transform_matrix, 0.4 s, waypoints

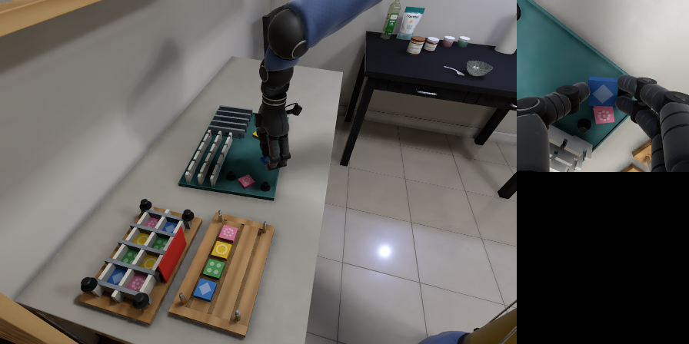R 76 -970 84, 0 0 -100, 50 86 0, 34, tips 0 -28 177, 15 28 178, -15 28 178. Base. Camera 598 -643 623, -58 -41 -70, -60 80 3
matrix: -0.865 0.502 -0.004 0.076 0.502 0.865 -0.001 -0.970 0.003 -0.003 -1.000 0.084; gripper: 0.034; thumb: 0.000 -0.028 0.177; index: 0.015 0.028 0.178; middle: -0.015 0.028 0.178
base: 0.000 0.000 0.000

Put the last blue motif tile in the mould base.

matrix: -0.999 0.044 0.004 0.193 0.044 0.999 -0.003 -0.908 -0.004 -0.003 -1.000 0.093; gripper: 0.019; thumb: 0.000 -0.018 0.174; index: 0.015 0.019 0.176; middle: -0.015 0.020 0.176
